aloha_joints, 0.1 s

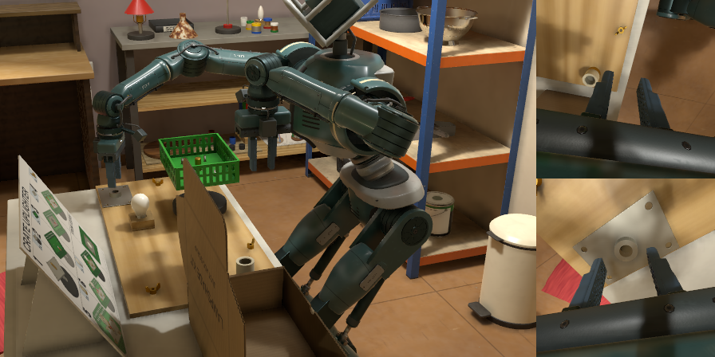R joints 101 15 -120 54 -65 75 -126, 607 -149 805, 1 -1 -100, 36 93 0, 50. L joints 125 68 -98 124 -65 102 -33, 334 271 971, 1 -1 -100, -100 2 -1, 30. Torso joints 253. Base. Camera 783 1568 1522, -31 -87 -39, -94 34 0
[2.177, 1.187, -1.704, 2.163, -1.142, 1.783, -0.577, 0.27, 1.771, 0.259, -2.097, 0.945, -1.133, 1.315, -2.199, 0.45, 0.253, 0.000, 0.000, 0.000]

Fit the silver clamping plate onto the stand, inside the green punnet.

[2.177, 1.186, -1.704, 2.163, -1.142, 1.783, -0.576, 0.27, 1.742, 0.252, -2.101, 0.936, -1.144, 1.292, -2.198, 0.45, 0.253, 0.000, 0.000, 0.000]
